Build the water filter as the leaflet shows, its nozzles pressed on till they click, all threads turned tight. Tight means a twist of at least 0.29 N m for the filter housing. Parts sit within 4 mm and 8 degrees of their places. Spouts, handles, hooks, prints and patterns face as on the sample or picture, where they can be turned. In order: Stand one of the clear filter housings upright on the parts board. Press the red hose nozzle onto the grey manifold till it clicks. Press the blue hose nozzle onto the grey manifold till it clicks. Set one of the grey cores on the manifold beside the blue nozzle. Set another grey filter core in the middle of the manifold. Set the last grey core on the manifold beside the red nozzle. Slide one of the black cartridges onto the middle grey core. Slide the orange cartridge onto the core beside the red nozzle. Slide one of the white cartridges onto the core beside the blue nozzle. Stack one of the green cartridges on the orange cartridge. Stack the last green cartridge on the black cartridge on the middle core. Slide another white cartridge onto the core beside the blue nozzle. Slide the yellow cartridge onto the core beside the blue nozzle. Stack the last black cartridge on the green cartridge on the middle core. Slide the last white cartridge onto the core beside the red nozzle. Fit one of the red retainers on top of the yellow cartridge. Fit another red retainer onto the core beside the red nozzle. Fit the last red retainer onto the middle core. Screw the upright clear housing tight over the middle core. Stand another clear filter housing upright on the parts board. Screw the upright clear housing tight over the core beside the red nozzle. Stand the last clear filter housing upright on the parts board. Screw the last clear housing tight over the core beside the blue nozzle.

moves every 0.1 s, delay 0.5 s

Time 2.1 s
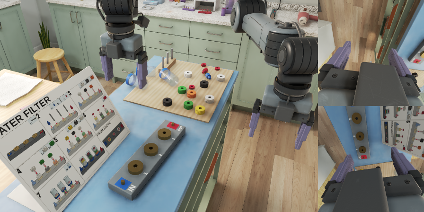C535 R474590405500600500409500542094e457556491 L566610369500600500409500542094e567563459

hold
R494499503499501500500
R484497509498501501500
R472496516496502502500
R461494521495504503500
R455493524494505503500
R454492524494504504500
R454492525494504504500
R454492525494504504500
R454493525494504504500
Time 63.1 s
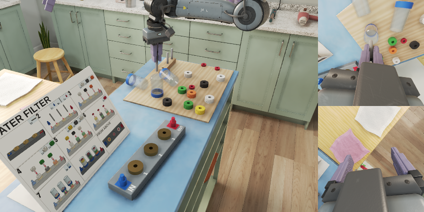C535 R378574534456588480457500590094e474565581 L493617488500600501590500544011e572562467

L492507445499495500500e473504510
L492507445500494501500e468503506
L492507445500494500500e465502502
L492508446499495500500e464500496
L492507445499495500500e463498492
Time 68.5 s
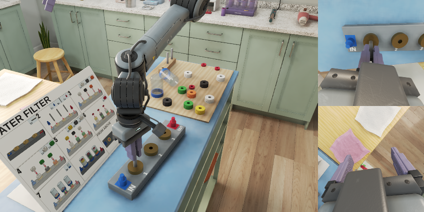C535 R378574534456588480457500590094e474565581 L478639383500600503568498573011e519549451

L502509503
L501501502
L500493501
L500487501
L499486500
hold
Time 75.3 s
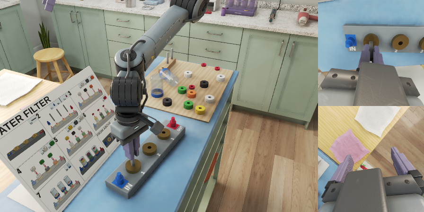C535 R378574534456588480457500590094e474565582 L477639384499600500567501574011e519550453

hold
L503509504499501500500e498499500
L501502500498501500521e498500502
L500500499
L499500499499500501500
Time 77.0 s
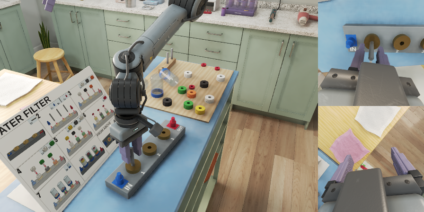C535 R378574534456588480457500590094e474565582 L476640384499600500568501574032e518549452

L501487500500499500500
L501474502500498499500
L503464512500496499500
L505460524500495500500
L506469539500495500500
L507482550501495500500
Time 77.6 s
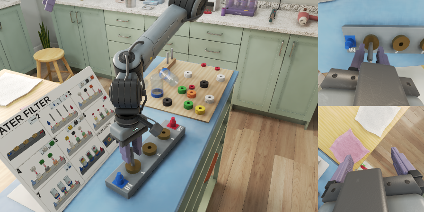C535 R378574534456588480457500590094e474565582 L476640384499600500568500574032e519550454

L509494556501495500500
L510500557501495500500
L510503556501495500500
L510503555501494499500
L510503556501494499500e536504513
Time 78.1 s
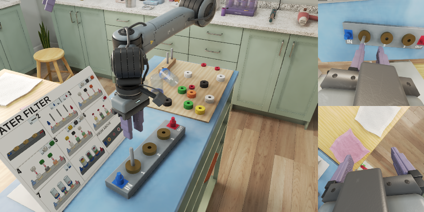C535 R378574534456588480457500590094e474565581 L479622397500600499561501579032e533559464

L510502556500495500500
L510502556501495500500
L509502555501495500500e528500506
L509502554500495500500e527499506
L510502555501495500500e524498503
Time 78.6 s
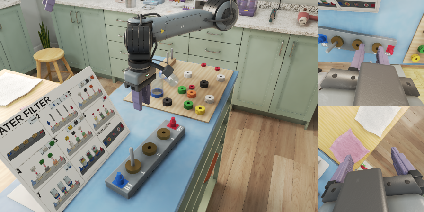C535 R378574534456588480457500590094e474565581 L483621427500600499553501585032e553564472

L509502554501495500500e519497499
L508502554500495500500e515497496
L509501555500495500500e509497493
L509501555501495500500e502498490
L508501554501495500500e497499491
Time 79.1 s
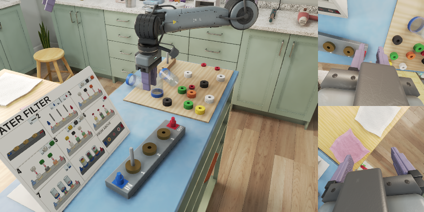C535 R378574534456588480457500590094e474565582 L489622458500600499545501589032e569564475

L509502555501494500500e493500492
L509501555501494500500e486501493
L509501555501495500500e480502496
L509501554500495500500e480502502
L509501555500495500500e478503509
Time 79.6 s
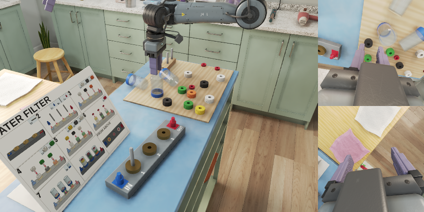C535 R378574534456588480457500590094e474565582 L493623485500600499537501593032e573563472

L509501555501495500500e476504516
L508501555501495500500e476504523
L508501555501495499500e480503527
L509501555501495499500e486502532
L509504554500495500500e493500539
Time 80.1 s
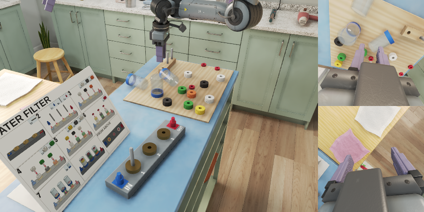C535 R378574534456588480457500590094e474565582 L499624518500600499526501596032e561564469

L508508550500495500500e502498544
L505515534501496500500e516498540
L503521515501497500500
L502516503
L500506500
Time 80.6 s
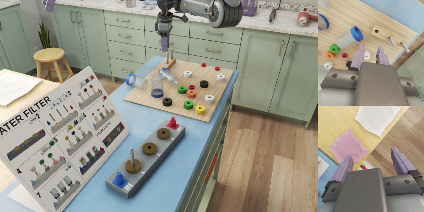C535 R378574534456588480457500591094e474565582 L504625548500600499517500599032e551565485

L499501499
hold
hold
L500500500
hold
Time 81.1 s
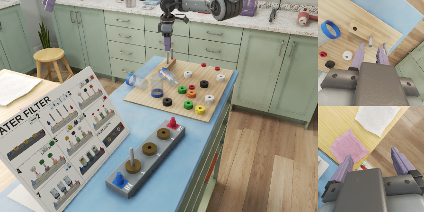C535 R378574534456588480457500590094e474565582 L506633560501600500511500599032e558564499

hold
L500508500
L500516500
L500522500
L500524499500500501500
L500520499
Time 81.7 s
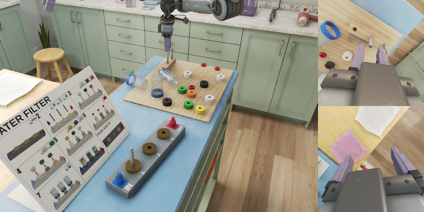C535 R378574534456588480457500590094e474565582 L506633560500600500511500599032e559564499

L501514500
L499507500
hold
hold
L501500500500500500468
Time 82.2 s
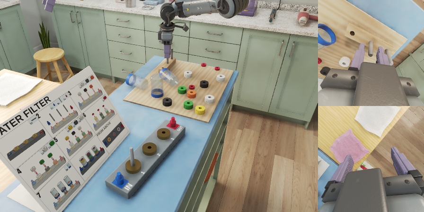C535 R378574534456588480457500590094e474565581 L506644560500600500511500599032e565562505

hold
L500500500
hold
hold
hold
hold
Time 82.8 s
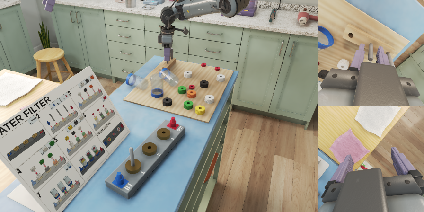C535 R378574534456588480457500590094e474565582 L506646560500600500511500599032e565562505

hold
hold
hold
hold
hold
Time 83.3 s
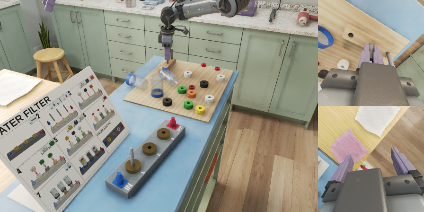C535 R378574534456588480457500590094e474565582 L506646560500600500511500599011e565562506

L500499500
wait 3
L499490500
L499478499
L500466496
L501461491
L503468475
L505479458
L506490448e505500447
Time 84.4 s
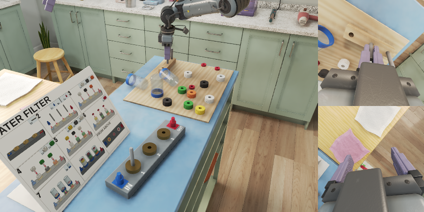C535 R378574534456588480457500590094e474565582 L506642560500600500511500599011e564563503

L506498445e523497455
L506502445e533495466
L506503446
L504502446
L502502446
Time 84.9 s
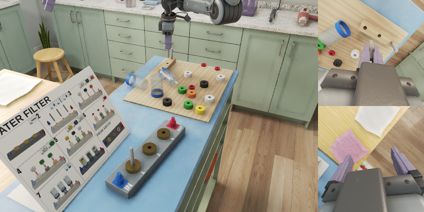C535 R378574534456588480457500590094e474565581 L507627547499600500511500599011e556565479

L501502446
L500502445
L498502445
L497503445
L495503446
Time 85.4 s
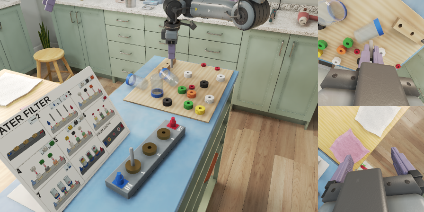C535 R378574534456588480457500590094e474565581 L510627517500600500511500599011e579561469

L494502446
L492502446
L491502446
L490502446
L488501446
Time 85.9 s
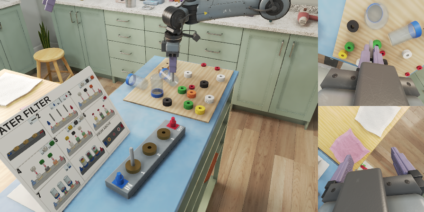C535 R378574534456588480457500590094e474565581 L510628486500600500512500599011e594556487

L486501447
L485501448
L484501448
L483502448
L483501448
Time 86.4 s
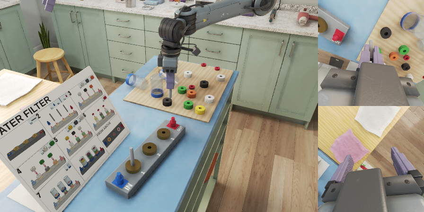C535 R378574534456588480457500590094e474565581 L506629457500600500512500599011e580560498

L482501449
L482501449
L483502451
L488506463
L493510478
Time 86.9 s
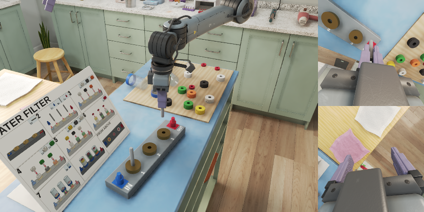C535 R378574534456588480457500590094e474565582 L497630428500600500511500599011e559565487

L497509491
L499504498
hold
hold
L500500500
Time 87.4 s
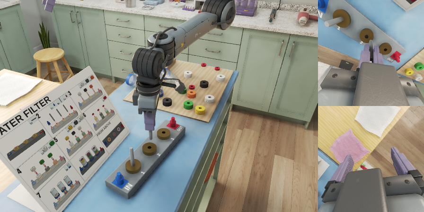C535 R378574534456588480457500590094e474565582 L489632404500600500511500599011e544563472

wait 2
L501502500
L501505500
L501507500500500501500
L500508500e493499502
L501511501500500500500
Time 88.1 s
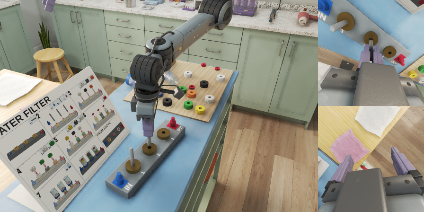C535 R378574534456588480457500590094e474565581 L488634402500600500511500599011e543563472

L501513502
L503515502
L504518504501500499500
L505520506501500498500
L507523507501500498500
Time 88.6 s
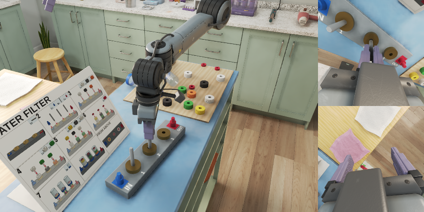C535 R378574534456588480457500590094e474565581 L488638402499600500512500599011e541563473

L507524508
hold
hold
hold
L504513504500500500500
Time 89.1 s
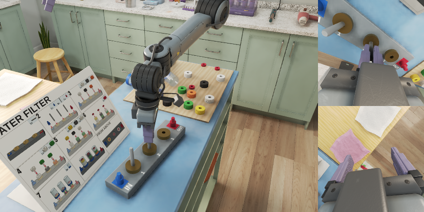C535 R378574534456588480457500590094e474564581 L488640402499600501512499599011e540562472

L502503501500500500521
L501501501500500500500
hold
hold
hold
hold
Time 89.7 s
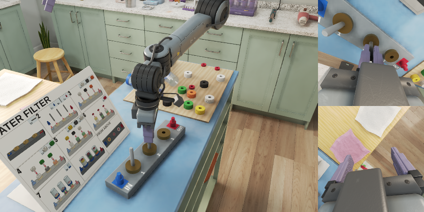C535 R378574534456588480457500591094e474565581 L488640402499600500512500599011e540563472

L500500499
hold
hold
hold
L500488501
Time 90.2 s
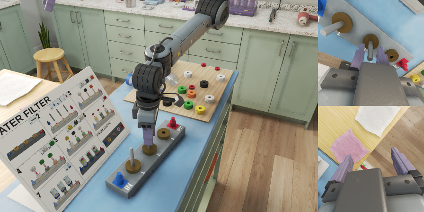C535 R378574534456588480457500590094e474565582 L489640403499600500512500599032e541563472

L500476503500501500500
L502465510500502500500
L503461521500503500500
L505470536500503500500
L507483547500502500500
L507494552500502500500
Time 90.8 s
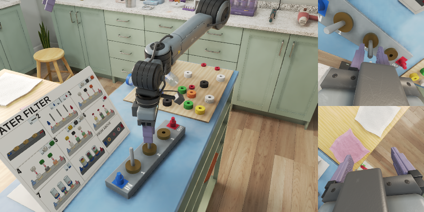C535 R378574534456588480457500590094e474565581 L489635403499600500512500599032e543563473

L507500553501503499500
L507503553501503500500
L508504552500503500500
L508504553
L507504553501502500500
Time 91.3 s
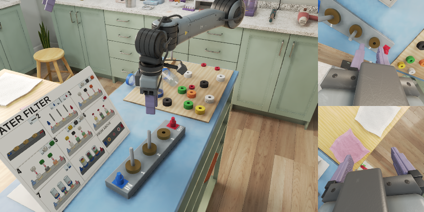C535 R378574534457588480457500590094e474565581 L491622423499600499517501599032e559565482

L507504552501503500500
L507503552500503500500
L507503552500503500500
L506503552501503500500
L506503553501502500500
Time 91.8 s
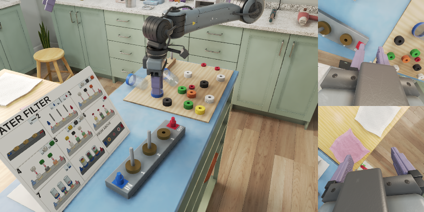C535 R378574534456588480457500590094e474565581 L495623449499600499521501598032e573563489

L506503552500502500500
L507503552500503500500e494501474
L507503552501503500500e486503478
L507503554501503500500
L507503554
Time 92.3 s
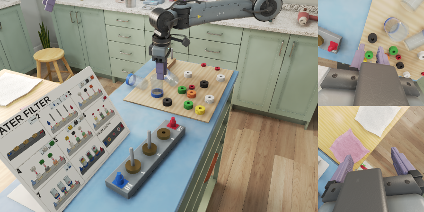C535 R378574534456588480457500590094e474565581 L499625481500600500526501596032e587559481

L507503553500503500500
L507503553501503500500
L507503553501503500500
L507502554501503499500
L506502553500503500500
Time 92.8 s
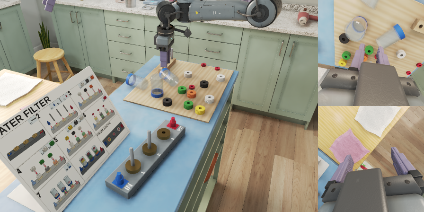C535 R378574534456588480457500591094e474565582 L503627507499600499531501595032e582560470

L507503553500502500500
L507503553501503499500
L507502553501503499500
L508502553500503500500
L507504549
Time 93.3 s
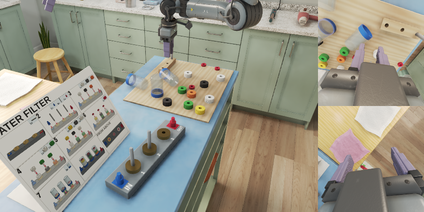C535 R378574534456588480457500591094e474565582 L507628536500600499536501593032e566564471

L505508537501502500500
L503511522
L502509508
L500503502
hold
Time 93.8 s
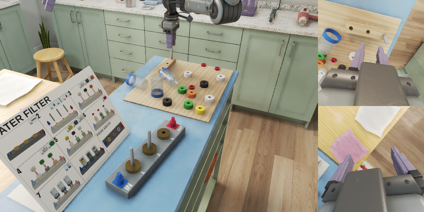C535 R378574534456588480457500591094e474565582 L511630565500600499540501592032e555565489

L500501500
hold
L500500500
hold
hold
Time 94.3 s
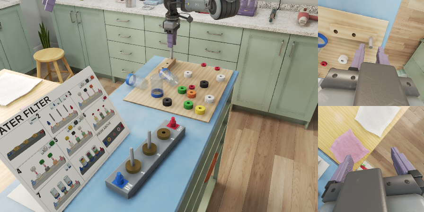C535 R378574534456588480457500590094e474565582 L512634573500600500541500591032e555564500

L500507500
L500515499
L500520499
L500523499
L501519500
L501513500
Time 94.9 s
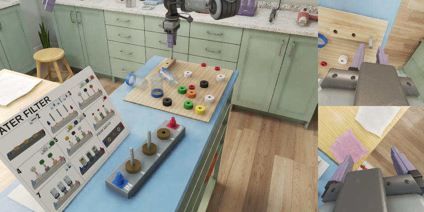C535 R378574534456588480457500590094e474565582 L512634573500600500542500591032e556564500

L500506500
hold
L500500500
L500500500500500500468
hold
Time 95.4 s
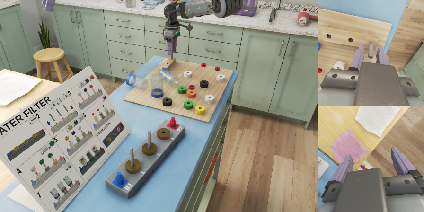C535 R378574534456588480457500590094e474565582 L512645573500600500542500591032e559563504

L500500500
hold
hold
hold
hold
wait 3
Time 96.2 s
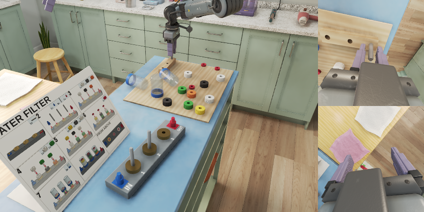C535 R378574534456588480457500590094e474565582 L512646573500600500541500591013e559563504

L500490500
L500479500
L499468497
L499462492
L498467477
L497476461
L496488451
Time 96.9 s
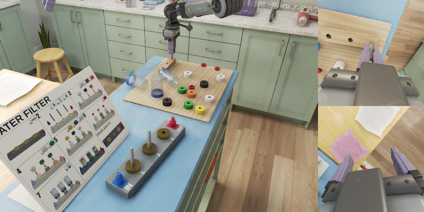C535 R378574534456588480457500590094e474565582 L512641573500600500541500591010e558563502

L496496447
L496500446
L495501446
L495501447
L496501447
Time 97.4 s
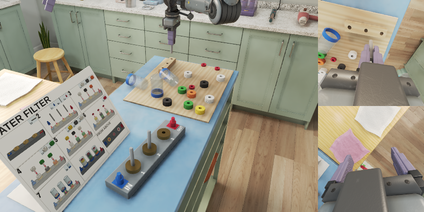C535 R378574534456588480457500590094e474565581 L511626558500600500541500591010e555565484

L496501447
L496500448
L495500448
L494501447
L495501447
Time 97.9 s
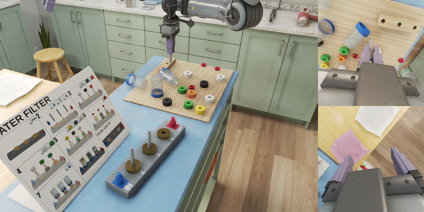C535 R378574534456588480457500590094e474565581 L508626528500600500541500591010e569563467

L495500447
L495500447
L495500447
L495501447
L495501447
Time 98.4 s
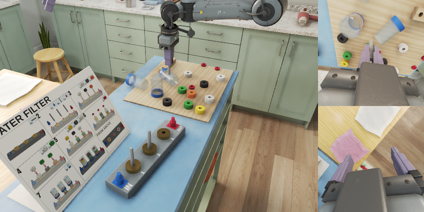C535 R378574534456588480457500590094e474565581 L506626499500600500542500591010e589558472

L494500447
L494500447
L495500447
L495500448
L495500448
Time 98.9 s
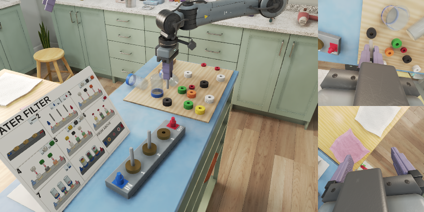C535 R378574534456588480457500590094e474565581 L504626473500600500542500591010e592558487

L495500447
L496503448
L496508452
L497516469
L498520487
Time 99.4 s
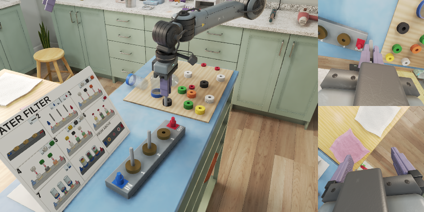C535 R378574534456588480457500590094e474565582 L501626441500600500541500591010e573563495

L500515497
hold
L500501500
hold
hold
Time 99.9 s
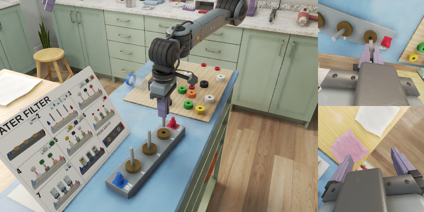C535 R378574534456588480457500590094e474565582 L500633421500600500542500591010e559565487

L500500500
hold
hold
L500502500
L500504501
L500506501e494500502
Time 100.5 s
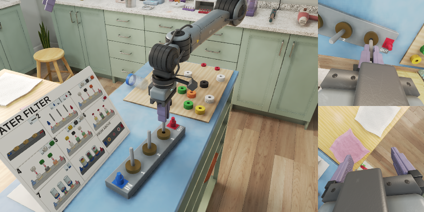C535 R378574534456588480457500590094e474565582 L500634420500600500541500591010e559565487

L500508500e493500502
L499510501e496500501
L501512501e498500500
L503515503501500500500
L504519504
L505522505501500499500
L505523506
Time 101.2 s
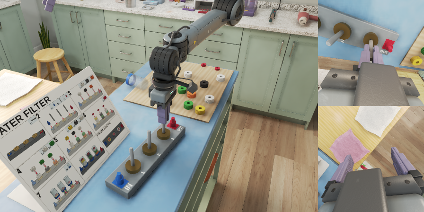C535 R378574534456588480457500590094e474565582 L500637421500600500541500591011e557565488

L506523507
L500501503500500500500
hold
hold
hold
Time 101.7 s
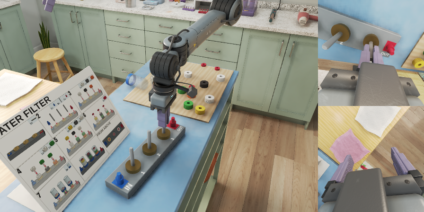C535 R378574534456588480457500590094e474565581 L500640420500600501542500591011e556565488

hold
hold
hold
L500502501501500500521
hold
